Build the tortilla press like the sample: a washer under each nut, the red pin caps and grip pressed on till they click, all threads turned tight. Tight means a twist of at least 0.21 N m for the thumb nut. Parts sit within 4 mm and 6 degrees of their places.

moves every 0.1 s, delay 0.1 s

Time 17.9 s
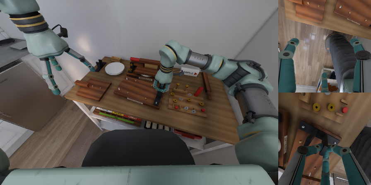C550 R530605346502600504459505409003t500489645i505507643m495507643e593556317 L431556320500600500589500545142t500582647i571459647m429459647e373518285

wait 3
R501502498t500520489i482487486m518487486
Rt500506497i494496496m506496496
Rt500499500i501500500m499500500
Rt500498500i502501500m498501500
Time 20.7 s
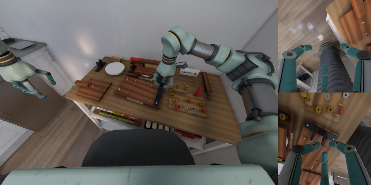C550 R530593346502600505459505409027t500478646i519511647m481511646e593549318 L379583324501600499533500595080t500554647i539478647m461478647e356540259

L497500499501498501500t500490500i489506500m511506500
Lt500488500i489506500m511506500
R501499499 Lt500488500i489506500m511506500
Lt500487500i495503500m505503500
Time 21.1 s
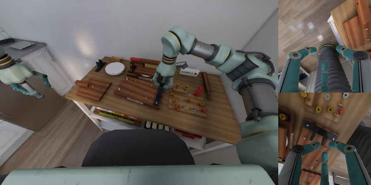C550 R530593346502600505459505409027t500478646i519511647m481511646e593548318 L376585324500600500528500596053t500542647i527485647m473485647e355541258

Lt500487499i495503499m505503499 B500501499
Lt500489499 B500504493
Lt500489496i484510493m516510493 B499508482
Lt500496500i499501500m501501500 B499514470
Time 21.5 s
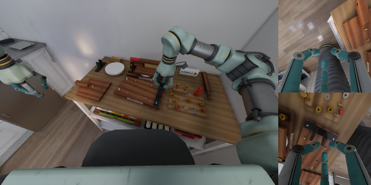C550 R530593346502600505459505409027t500478646i519511647m481511646e593548318 L376584324500600500528500596032t500527646i520488647m480488647e355541258

Lt500492497i490506495m510506495 B499520459
Lt500504502i507496503m493496503 B499525449
Lt500501501 B499529440
Lt500503502 B499533432
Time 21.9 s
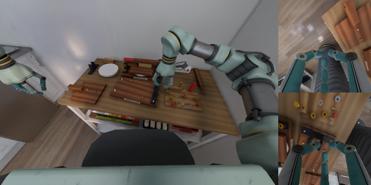C550 R530593346502600505459505409027t500478646i519511647m481511646e592548318 L375584324500600500528500596015t500519644i512493643m488493643e354541258

B499536426
B500538421
B500539419
B500540418
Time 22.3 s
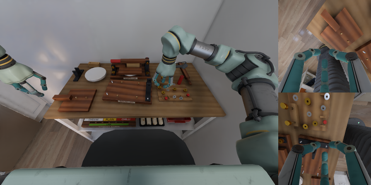C550 R530593347502600505459505409027t500478646i519511647m481511646e593549318 L376585324500600500528500596028t500522646i519489647m481489647e355541258

B499539419
B500538421
B499536425
B499534431
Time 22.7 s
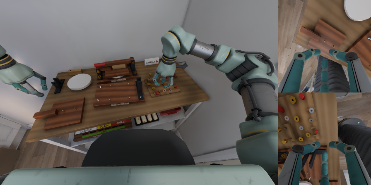C550 R530593347502600505459505409027t500478646i519511647m481511646e593549318 L376585324500600500528500596028t500522646i519489647m481489647e355541258

B499530438
B500526447
B499521457
B499515467
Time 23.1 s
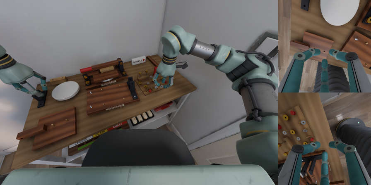C550 R530593347502600505459505409027t500478646i519511647m481511646e594549318 L376585324500600500528500596028t500522646i519489647m481489647e356541258

B499510479
B500504490
hold
hold
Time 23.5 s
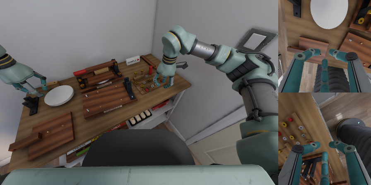C550 R530593346502600505459505409027t500478646i519511647m481511646e594549317 L376585324500600500528500596028t500522646i519489647m481489647e355541258

hold
hold
hold
L486505500500494500500
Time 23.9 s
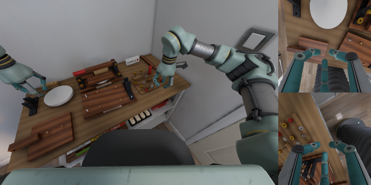C550 R530593346502600504459505409027t500478646i519511647m481511646e593548318 L376584324500600500528500596028t500522646i519489647m481489647e355541258

L472512501500488500500
L453521503500480500500
L440528503500474500500
L432532504500471500500
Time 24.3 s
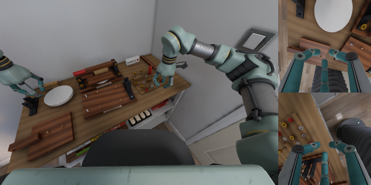C550 R530593346502600505459505409027t500478646i519511647m481511646e593548318 L369588325500600500518500598028t500522646i519489647m481489647e354542257

L428534504500469501500
L427534504501469501500
L427533504501469501500
L428533504501469501500
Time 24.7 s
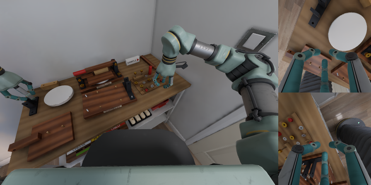C550 R530593346502600505459505409027t500478646i519511647m481511646e593548318 L347598326501600499487501599028t500522646i519489647m481489647e354545256

L431532504500471501500
L445530503500476501500
L462526502500483501500
L479517500
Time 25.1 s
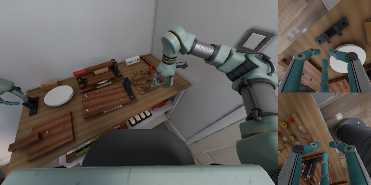C550 R530593346502600505459505409027t500478646i519511647m481511646e593549318 L326609328501600500457501590028t500522646i519489647m481489647e357548264

hold
hold
L501499499
hold
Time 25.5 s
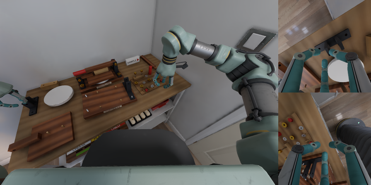C550 R530593346502600505459505409027t500478646i519511647m481511646e593549317 L320614328501600500449501586028t500522646i519489647m481489647e358550268

hold
hold
hold
L503498499
L503497499
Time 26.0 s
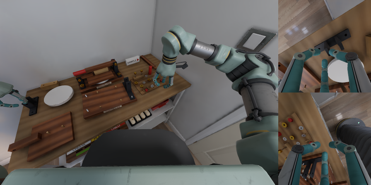C550 R530593346502600504459505409027t500478646i519511647m481511646e593549317 L320614328500600500449500586028t500522646i519489647m481489647e358550268

hold
hold
hold
L502502501501499501500
L501507503
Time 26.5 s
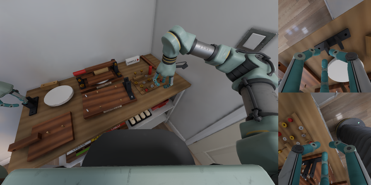C550 R530593346502600505459505409027t500478646i519511647m481511646e593548317 L320614328500600500449500586028t500522646i519489647m481489647e358550268

L501512503
L501515502
L501517500
L501516499
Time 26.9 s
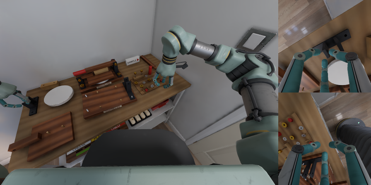C550 R530593346502600505459505409027t500478646i519511647m481511646e593549317 L320618330500600500449500586028t500522646i519489647m481489647e359551269

L502511498
hold
L502501499
hold
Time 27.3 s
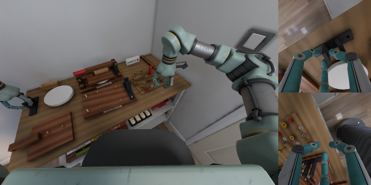C550 R530593346502600505459505409027t500478646i519511647m481511646e593549317 L320622329500600500449499586028t500522646i519489647m481489647e359553270

hold
Lt500496500i496502500m504502500
Lt500490500
Li496502500m504502500
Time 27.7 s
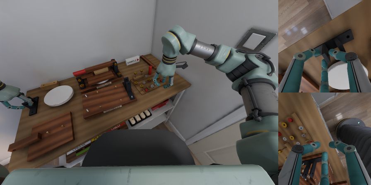C550 R530593346502600505459505409027t500478646i519511647m481511646e593549317 L320622330500600501449499586025t500520646i518490647m482490647e359554270

Lt500495500i495502500m505502500
Lt500501500i496502500m504502500
Lt500499500i497502500m503502500
Lt500485493i485510490m515510490
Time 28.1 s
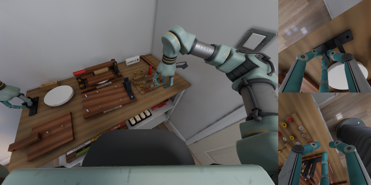C550 R530593346502600505459505409027t500478646i519511647m481511646e593548317 L320622330500600501449499586015t500515647i513492647m487492647e359554270

Lt500473483i472517476m529517476
Lt500468477i468520469m533520469
Lt500471480i477518478m523519478
Lt500469478i472520472m528520472
Li470521469m529521469
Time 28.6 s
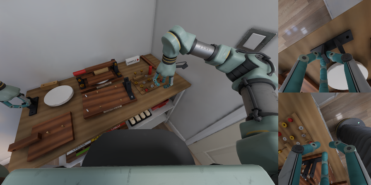C550 R530593346502600505459505409027t500478646i519511647m481511646e593549317 L320622330500600501449499586003t500511645i505493643m495493643e359554270

Lt500469477
hold
Lt500470478
Li471521470m529521470
hold
L502493498
L502485498
L510474498
L525464499500501500500
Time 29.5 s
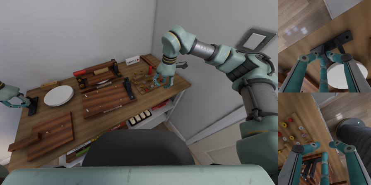C550 R530593346502600504459505409027t500478646i519511647m481511646e594548317 L320620329500600500449500586003t500511645i505493643m495493643e359553270

L544459499500502500500
L562461498500503500500
L575469498
L583479497500503500500
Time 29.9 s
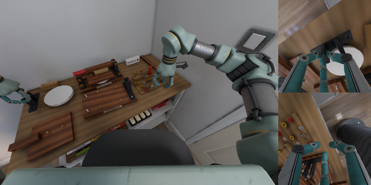C550 R530593346502600505459505409027t500478646i519511647m481511646e594549317 L333609330500600500450500587003t500511645i505493643m495493643e356549263

L586486498500503500500
L587491498e501496500
L588493498500503499500
L589493498500503499500m528521471
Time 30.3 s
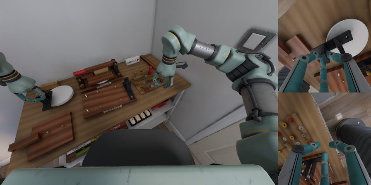C550 R530593346502600504459505409027t500478646i519511647m481511646e593549317 L359606330499600500453499588003t500511645i505493643m495493643e355548258

L589493498500503499500
L588493498500503499500i471521471
L587494498500503499500
L587494498500503499500
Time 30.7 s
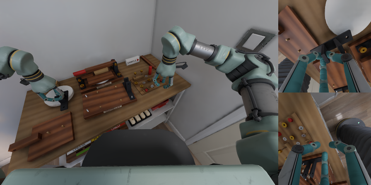C550 R530594346502600504459505409027t500478646i519511647m481511646e593549317 L386604330500600500456500590003t500511645i505493643m495493643e356547264

Re498500502 L579499498500503500500t500470479e519498542
L563507498
L543512498501502500500
Lt500471479i472520471
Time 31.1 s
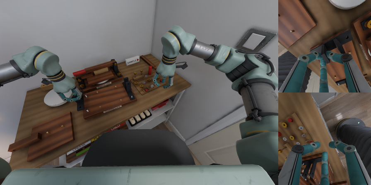C550 R530593346502600504459505409027t500478646i519511647m481511646e593548317 L409605329499600500458500591003t500511645i505493643m495493643e361547276

L511504498i472520472m528520472
Lt500471480m527520473
hold
L501498499i473520473
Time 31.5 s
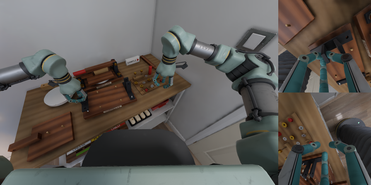C550 R530593346502600505459505409027t500478646i519511647m481511646e593548317 L413607329500600501459499591003t500511645i505493643m495493643e363548279

hold
L501498499500500500500
Lt500472480
L500500499501500500500
L500502500502500501500
L500504501
L501505500t500471480
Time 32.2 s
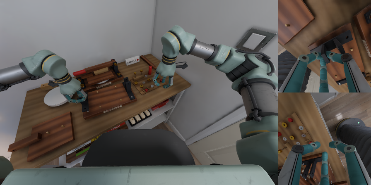C550 R530593346502600505459505409027t500478646i519511647m481511646e593548317 L413608329500600501459499591003t500511645i505493643m495493643e363548279

L501505500
L501505499
L501505499
L501506499
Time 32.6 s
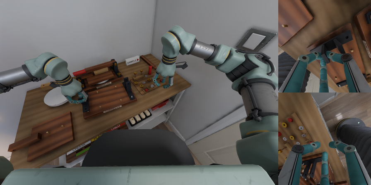C550 R530593346502600504459505409027t500478646i519511647m481511646e593548317 L413610330499600502459498591003t500511645i505493643m495493643e363549279

L501506499
L501506499t500472480
L501505499
L501505499
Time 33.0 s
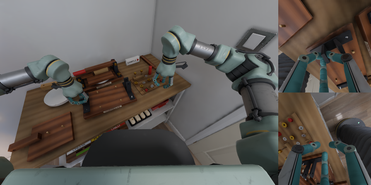C550 R530593346502600505459505409027t500478646i519511647m481511646e593548317 L413613330499600502459498591003t500511645i505493643m495493643e363550279

L501506499
L501506499t500471480
hold
hold
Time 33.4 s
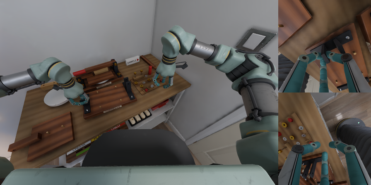C550 R530593346502600505459505409027t500478646i519511647m481511646e593548317 L413615330499600502459498591003t500511645i505493643m495493643e363551279

L501498499
hold
hold
hold
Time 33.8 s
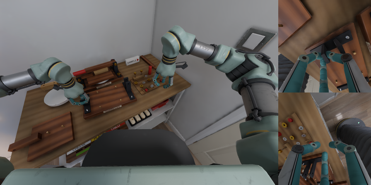C550 R530593346502600505459505409027t500478646i519511647m481511646e593548318 L413615330499600502459498591003t500511645i505493643m495493643e363551279

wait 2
L501498498t500478486i478516481m522516481
Lt500492496i492506495m508506495
Lt500501500i501500500m499500500
Lt500502500i502499500m498499500
Lt500503500i502499500m498499500
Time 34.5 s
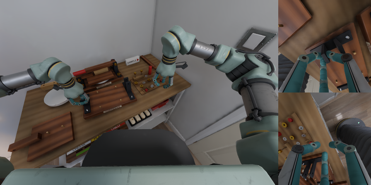C550 R530593346502600505459505409027t500478646i519511647m481511646e593548318 L413615330499600502459498591005t500512646i506492643m494492643e363551279

Lt500503500i503498500m497498500
Lt500507500i507498501m492498501
Lt500507500i509498502m490498502
Lt500505501i508499503m492499503
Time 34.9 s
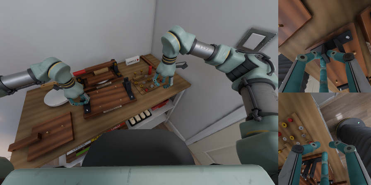C550 R530593346502600505459505409027t500478646i519511647m481511646e593548318 L413615330499600502459498591014t500517646i510490644m490490644e363551279

Li506499502m495499502
Lm497500501
hold
L500498499
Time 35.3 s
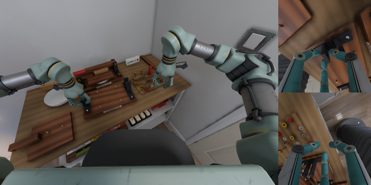C550 R530593346502600505459505409027t500478646i519511647m481511646e593548318 L413615330499600502459498591027t500522647i518489646m482489646e363551279

hold
L499499498
L500499498
hold
hold
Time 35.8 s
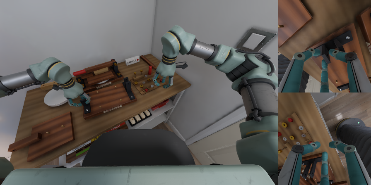C550 R530593346502600505459505409027t500478646i519511647m481511646e593548318 L412615330499600502459498591028t500522647i519489646m481489646e363551279

L501488499
L501477499
L501467499
L501466499
L501474499
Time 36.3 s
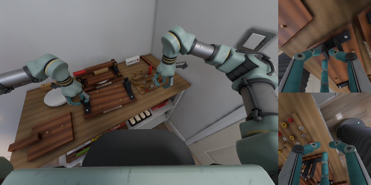C550 R530593346502600504459505409027t500478646i519511647m481511646e593548317 L412610330499600502459497591028t500522647i519489646m481489646e363549279

L501484499
hold
hold
hold
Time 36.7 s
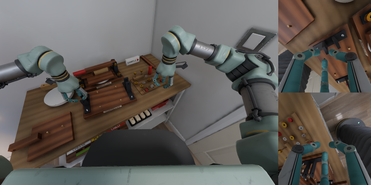C550 R530593346502600505459505409027t500478646i519511647m481511646e593548318 L412604330499600502459498591028t500522647i519489646m481489646e363547279

hold
Lt500505502i504498502m496497502
Lt500527505i524487505m476486505
Lt500558498i552471499m449470499
Lt500571485i566462484m434462485
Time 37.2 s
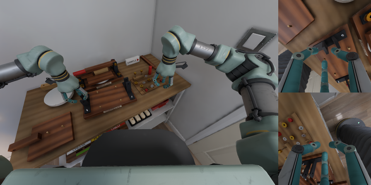C550 R530593346502600505459505409027t500478646i519511647m481511646e593548318 L412604330499600502459498591056t500537651i531482650m469482650e363547279

Lt500560476i556468477m444468477
Lt500535480
hold
hold
